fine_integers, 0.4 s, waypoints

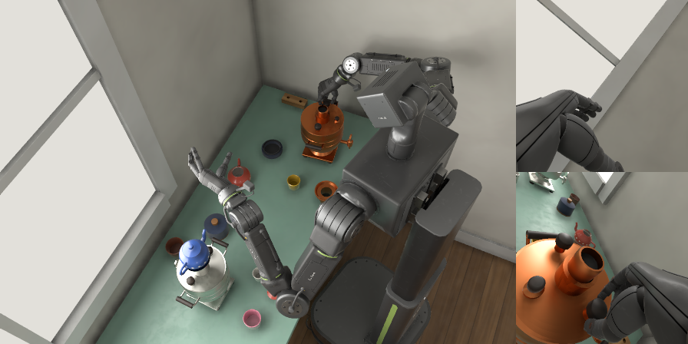R 517 -327 231, 1 2 -100, 62 79 2, 17, tips 13 18 104, 13 58 105, 5 37 59, -8 33 53, -18 33 48. L 453 277 639, 68 -73 2, -70 -65 -30, 81, tips 13 10 103, 18 -89 104, 3 -90 105, -11 -90 102, -24 -88 86. Base. Camera -231 704 1748, 41 -35 -84, -74 -66 -9
51655,-32705,23141,10250,29670,321,1714,1269,1793,10432,1281,5844,10529,548,3690,5931,-802,3296,5289,-1800,3349,4781,45325,27667,63922,16723,-10551,19391,8060,1264,1030,10332,1775,-8901,10426,333,-8950,10525,-1056,-9013,10209,-2366,-8789,8573,0,0,0

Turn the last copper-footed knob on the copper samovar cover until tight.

51679,-32705,23145,10258,29665,316,764,-332,2553,10443,2760,5186,10550,545,3687,5936,-805,3298,5211,-1784,3349,4792,45366,27672,63909,16729,-10557,19385,8060,1264,1029,10332,1775,-8898,10427,333,-8947,10526,-1057,-9014,10208,-2366,-8787,8574,-8,14,-2
